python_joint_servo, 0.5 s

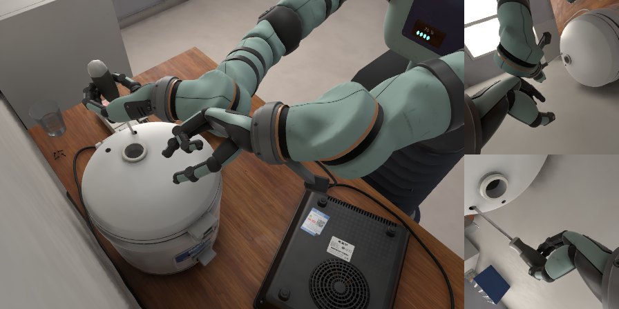R joints 84 15 -29 43 -1 -107 13, 710 -267 389, -4 -100 -7, 99 -3 -14, 23, tips 12 20 104, 20 56 105, 5 56 105. L joints 127 24 -138 48 38 37 18, 723 -46 427, 85 -25 -47, 28 96 0, 15, tips 13 -20 104, 13 -59 105, 5 -37 62. Torso joints 242. Camera 834 185 778, -39 -45 -80, -76 65 1
right.servo_j([1.461, 0.264, -0.501, 0.747, -0.011, -1.870, 0.234])
right.gripper.move(0.023)
right.move_thumb(0.012, 0.020, 0.104)
right.move_index(0.020, 0.056, 0.105)
right.move_middle(0.005, 0.056, 0.105)
left.servo_j([2.221, 0.413, -2.404, 0.830, 0.655, 0.648, 0.309])
left.gripper.move(0.015)
left.move_thumb(0.013, -0.020, 0.104)
left.move_index(0.013, -0.059, 0.105)
left.move_middle(0.005, -0.037, 0.062)
torso.move(0.242)

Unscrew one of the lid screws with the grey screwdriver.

right.servo_j([1.401, 0.292, -0.498, 0.874, -0.009, -1.886, 0.218])
right.gripper.move(0.008)
right.move_thumb(0.015, 0.035, 0.100)
right.move_index(0.019, 0.049, 0.103)
right.move_middle(0.005, 0.049, 0.103)
left.servo_j([2.220, 0.410, -2.406, 0.825, 0.653, 0.651, 0.312])
left.move_index(0.012, -0.059, 0.105)
left.move_middle(0.005, -0.037, 0.063)
